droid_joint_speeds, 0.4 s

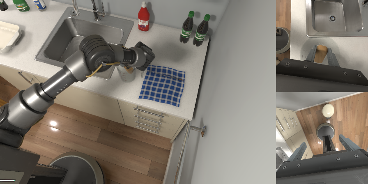R joints 159 -3 -120 99 -39 62 -157, 386 19 1349, 0 0 -100, 0 -100 0, 110. L joints -57 133 -19 70 -54 44 78, 287 762 1050, -53 14 -83, 25 97 0, 35. Torso joints 819. Camera 565 207 1960, -15 40 -90, 95 31 -2

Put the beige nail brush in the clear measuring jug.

[0.00, 0.00, 0.00, 0.00, 0.00, 0.00, 0.00, 0.00, -0.18, -0.05, 0.13, -0.05, 0.07, -0.06, 0.08, 0.77, 0.000]
